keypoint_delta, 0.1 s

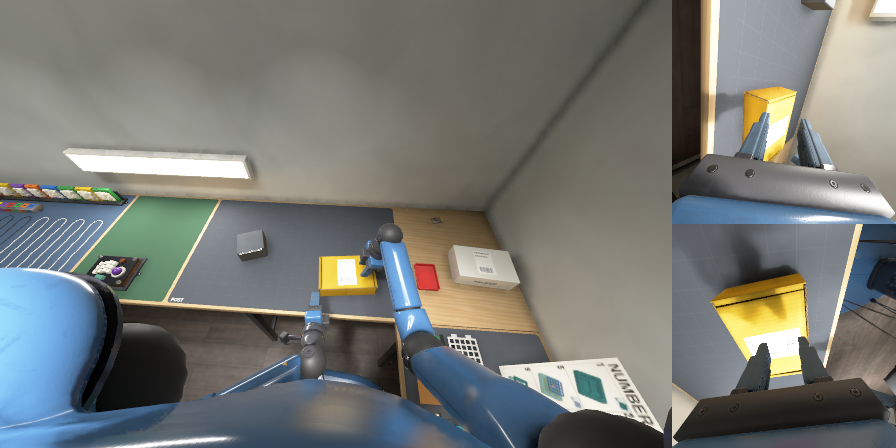R 107 773 402, -26 97 0, 3 1 -100, 40. L -68 769 274, -3 50 86, -2 -86 50, 40. Base. Camera 925, 0 78 63, 100 0 0

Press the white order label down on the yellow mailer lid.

R544493498500500499500499499 L500501500 B500500500
